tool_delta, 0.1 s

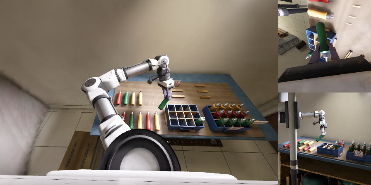R 178 499 347, 27 85 -44, -29 51 81, 30. Base. Camera 1452, 0 79 61, 100 0 0

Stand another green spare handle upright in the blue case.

R478451512505488541488 B500500500
